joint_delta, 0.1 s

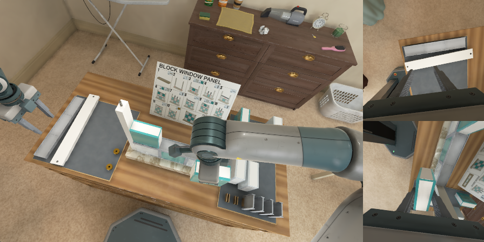R joints 114 32 -100 132 -73 94 0, 423 -173 313, 3 -26 -96, 99 11 0, 50. L joints 118 84 -120 119 -89 87 -55, 441 504 209, 0 0 -100, 100 2 0, 67. Torso joints 795. Base. Camera 256 -59 878, 49 5 -87, 27 -96 10

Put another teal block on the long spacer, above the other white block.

R481444493402495498505490 L500499500500500499501500 B500500500
